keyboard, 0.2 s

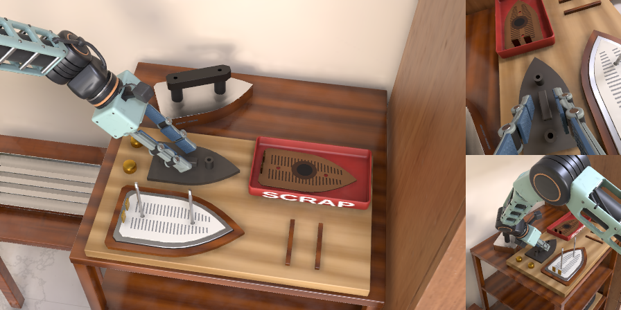R -89 930 733, 64 76 -10, -15 0 -99, 34. Base. Camera 1751, 0 79 62, 100 -1 0

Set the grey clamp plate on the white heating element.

> d2 f4
